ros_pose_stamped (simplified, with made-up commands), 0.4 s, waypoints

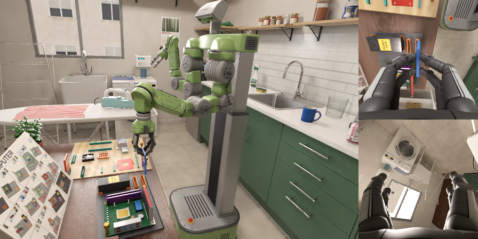R 215 -636 1228, 25 -75 -62, 74 56 -38, 126, tips 18 -74 147, 18 74 147, -18 74 147, -18 -74 147. L 472 338 930, 1 0 -100, -100 -8 -1, 1, tips 18 8 146, 18 -9 146, -18 -9 146, -18 8 146. Base. Camera 575 1172 1381, -28 -90 -34, -96 28 4
right_pose: {position: {x: 0.2148, y: -0.6364, z: 1.2284}, orientation: {x: 0.328, y: 0.838, z: -0.336, w: 0.278}}
right_gripper: {position: 0.1261}
right_thumb: {thumb_x: 0.0184, thumb_y: -0.0739, thumb_z: 0.1466}
right_index: {index_x: 0.0184, index_y: 0.0741, index_z: 0.1470}
right_middle: {middle_x: -0.0184, middle_y: 0.0737, middle_z: 0.1467}
right_ring: {ring_x: -0.0184, ring_y: -0.0737, ring_z: 0.1467}
left_pose: {position: {x: 0.4722, y: 0.3376, z: 0.9301}, orientation: {x: -0.733, y: 0.680, z: -0.002, w: 0.004}}
left_gripper: {position: 0.0006}
left_thumb: {thumb_x: 0.0185, thumb_y: 0.0075, thumb_z: 0.1459}
left_index: {index_x: 0.0184, index_y: -0.0090, index_z: 0.1463}
left_middle: {middle_x: -0.0184, middle_y: -0.0089, middle_z: 0.1462}
left_ring: {ring_x: -0.0184, ring_y: 0.0077, ring_z: 0.1462}
base: {forward: 0.0000, left: 0.0000, turn_left: 0.000}

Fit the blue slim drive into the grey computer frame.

right_pose: {position: {x: 0.2216, y: -0.6307, z: 1.2303}, orientation: {x: 0.325, y: 0.840, z: -0.334, w: 0.278}}
right_thumb: {thumb_x: 0.0184, thumb_y: -0.0738, thumb_z: 0.1467}
right_index: {index_x: 0.0184, index_y: 0.0740, index_z: 0.1470}
right_middle: {middle_x: -0.0184, middle_y: 0.0736, middle_z: 0.1467}
right_ring: {ring_x: -0.0184, ring_y: -0.0736, ring_z: 0.1467}
left_pose: {position: {x: 0.4765, y: 0.3412, z: 0.9265}, orientation: {x: -0.733, y: 0.680, z: -0.003, w: -0.001}}
left_gripper: {position: 0.0002}
left_thumb: {thumb_x: 0.0185, thumb_y: -0.0125, thumb_z: 0.1349}
left_index: {index_x: 0.0184, index_y: 0.0219, index_z: 0.1273}
left_middle: {middle_x: -0.0184, middle_y: 0.0218, middle_z: 0.1273}
left_ring: {ring_x: -0.0184, ring_y: -0.0219, ring_z: 0.1275}
base: {forward: 0.0022, left: 0.0020, turn_left: 0.000}
